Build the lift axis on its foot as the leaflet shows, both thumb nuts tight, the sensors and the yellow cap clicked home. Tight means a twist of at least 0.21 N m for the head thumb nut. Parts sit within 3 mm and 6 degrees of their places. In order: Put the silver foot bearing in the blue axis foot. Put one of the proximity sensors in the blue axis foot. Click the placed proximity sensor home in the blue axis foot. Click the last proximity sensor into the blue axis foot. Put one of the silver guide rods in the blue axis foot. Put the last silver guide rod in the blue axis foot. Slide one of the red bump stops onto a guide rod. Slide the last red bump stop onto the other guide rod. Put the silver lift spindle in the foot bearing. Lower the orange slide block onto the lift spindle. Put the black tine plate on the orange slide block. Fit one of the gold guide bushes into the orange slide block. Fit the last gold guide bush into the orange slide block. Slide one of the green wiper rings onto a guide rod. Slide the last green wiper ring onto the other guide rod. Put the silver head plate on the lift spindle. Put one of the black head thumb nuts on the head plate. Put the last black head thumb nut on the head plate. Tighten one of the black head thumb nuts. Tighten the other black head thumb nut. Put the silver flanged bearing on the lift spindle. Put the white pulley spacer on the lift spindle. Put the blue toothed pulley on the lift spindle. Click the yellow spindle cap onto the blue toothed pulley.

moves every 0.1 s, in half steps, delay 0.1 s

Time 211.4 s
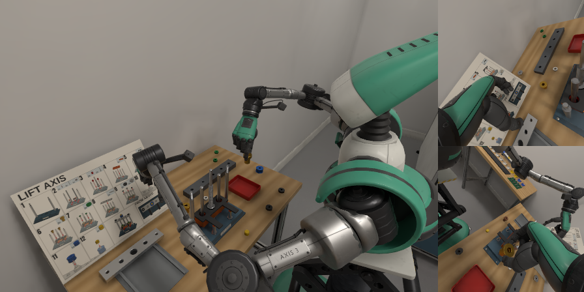C530 R525618436501600501463501407016t515524624i515566625m507545563r490543556l478542551e598587506 L454632403500600500530500405066t516494624i524413625m507412625r490460566l478460559e508611318

R409478443e412482441
R425486456e435488449
R446490469e455492460
R467502484e478500479
R487518495e493508494
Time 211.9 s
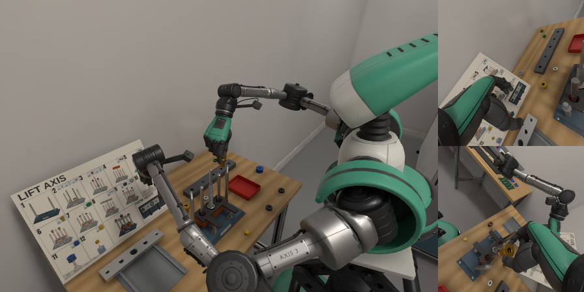C530 R503612422501600500463501407016t515524624i515566625m507545563r490543556l478542551e576583491 L454632403501600500530500405066t516494624i524413625m507412625r490460566l478460559e508611318

R496522502
hold
hold
hold
hold
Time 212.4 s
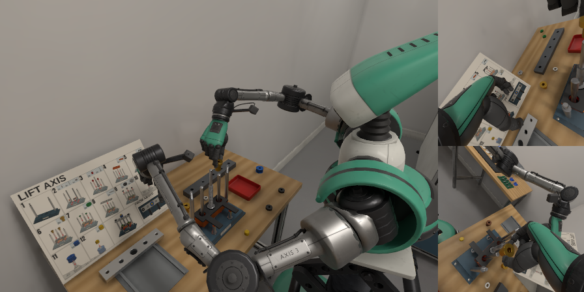C530 R501615421500600500463500407016t515524624i515566625m507545563r490543556l478542551e575584490 L454632403500600500530500405066t516494624i524413625m507412625r490460566l478460559e508611318

R503500501500498500500
hold
hold
hold
R507508501502500499500
R514518503503500497500
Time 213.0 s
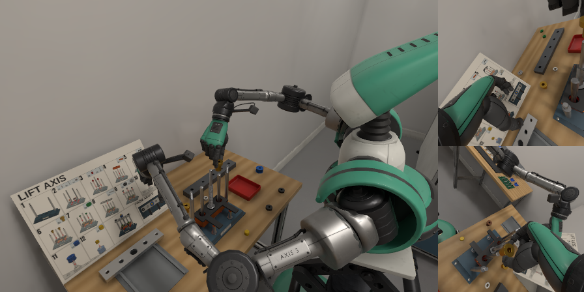C530 R501615421500600500463500407016t515524624i515566625m507545563r490543556l478542551e575584490 L454632403501600500530500405066t516494624i524413625m507412625r490460566l478460559e508611318

R512522502
R504520500
R500516500
R500512500
Ri501489497r500500499
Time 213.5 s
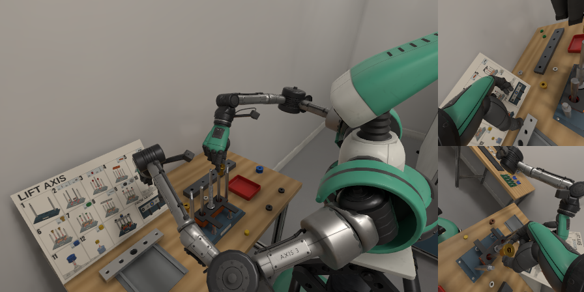C530 R503620422502600502463502407016t515524624i515566625m507545563r490543556l478542551e576586492 L454632403500600500530500405066t516494624i524413625m507412625r490460566l478460559e508611318

hold
hold
R498498501
R498490501
R500484500
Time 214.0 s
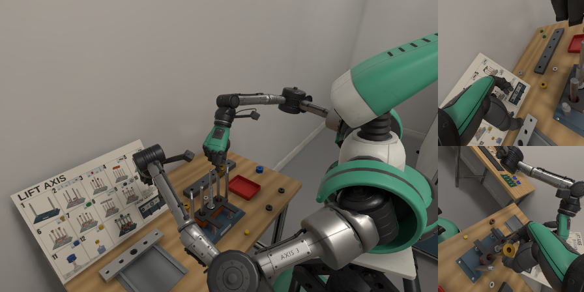C530 R503620422502600501463502407016t515524624i515565625m507545563r490543556l478542551e576587492 L455631403500600500530500405066t516494624i524413625m507412625r490460566l478460559e508611318

R502480499
R502486499
hold
hold
R500498500
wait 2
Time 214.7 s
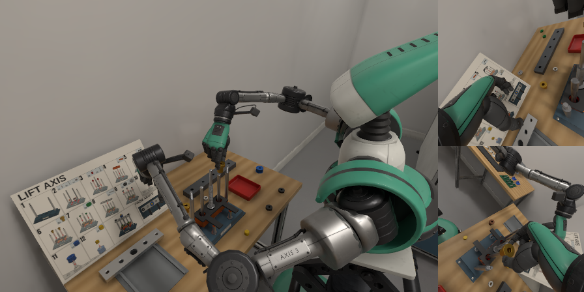C530 R503617422502600502463502407016t515524624i515566625m507545563r490543556l478542551e576586491 L454632403500600500530500405066t516494624i524413625m507412625r490460566l478460559e508611318

hold
R496500500498500496500
R491504499499500492500
R493510499499500492500
R496514500500500496500
R500516500
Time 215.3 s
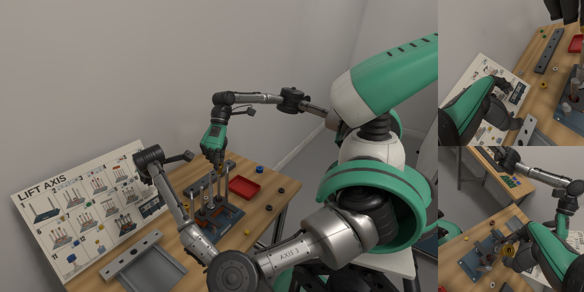C530 R502619422507600501464503407016t515524624i515566625m507545563r490543556l478542551e574586490 L454632403501600500530500405066t516494624i524413625m507412625r490460566l478460559e508611318

R502512499e503498503
R500506500
R500500500
hold
hold
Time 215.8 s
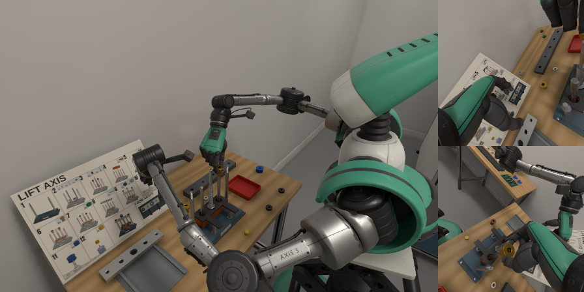C530 R502621422507600501464503407016t515524624i515566625m507545563r490543556l478542551e574586489 L454632403501600500530500405066t516494624i524413625m507412625r490460566l478460559e508611318

R506502500499502507500
R511506500498502516500
R511510500504502524500
R508512499511504532500
R507518497518506542500
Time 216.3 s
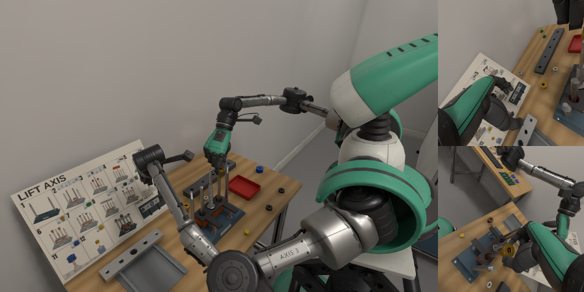C530 R503623422493600503462500408016t515524624i515566625m507545563r490543556l478542551e578587493 L454631403501600500530500405066t516494624i524413625m507412625r490460566l478460559e508611318

R508522494524508551500
R508524494526508556500
R508522494526508556500
R508522494524508553500
R506520493524506546500e501520502
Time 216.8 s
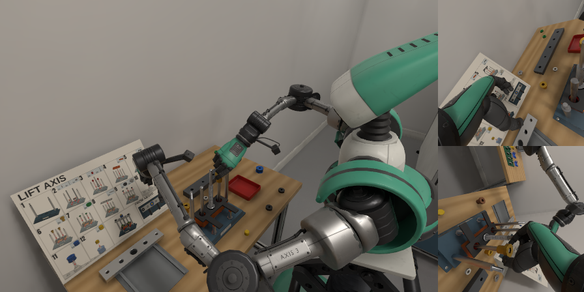C530 R503629421450583526455501411016t515524624i515566625m507545563r490543556l478542551e586586499 L455631403501600500530500405066t516494624i524413625m507412625r490460566l478460559e508611318

R502516495520506537500e494522496
R501516497514504529500
R502528499511502521500
R502546499510500518500
R500564500509500516500
